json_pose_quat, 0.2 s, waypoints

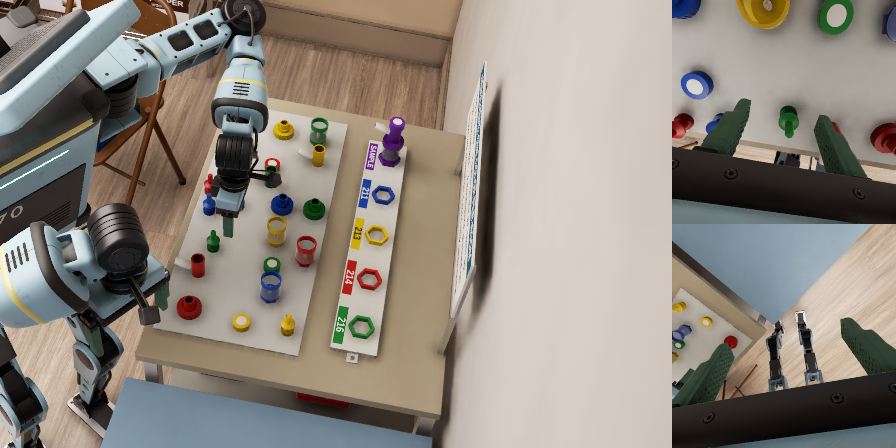R 495 -62 426, 0 0 -100, 0 -100 0, 110. L 248 383 102, 0 1 -100, 54 -84 -1, 66. Base. Camera 1117 -453 1534, -38 53 -76, 73 68 11
{"right": {"position": [0.495, -0.062, 0.426], "rotation": [0.000, -1.000, 0.000, 0.000], "gripper": 0.110}, "left": {"position": [0.248, 0.383, 0.102], "rotation": [0.004, -0.960, -0.282, 0.000], "gripper": 0.066}, "base": [0.000, 0.000, 0.000]}

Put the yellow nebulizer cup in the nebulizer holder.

{"left": {"position": [0.253, 0.399, 0.110], "rotation": [0.004, -0.959, -0.282, -0.001]}}
